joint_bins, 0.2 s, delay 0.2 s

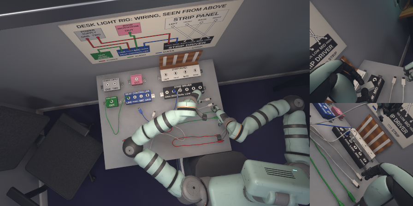R joints 94 37 -71 132 94 -123 142, 407 4 94, 0 0 -100, 98 18 0, 81, tips 13 -10 103, 18 89 104, 3 90 105. L joints 82 68 -42 119 109 -87 72, 499 116 208, -11 -19 -98, -88 47 1, 4, tips 15 -27 91, 16 -48 92, 5 -38 53. Torso joints 162. Base. Camera 352 335 1150, 17 -1 -99, -14 -99 -2

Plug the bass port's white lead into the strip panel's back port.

128 128 128 128 128 128 128 255 128 128 128 128 128 128 128 128 128 148 108 112 92 115 109 124 0 128 128 128 128 128 128 128 128 128 128 128 128 128
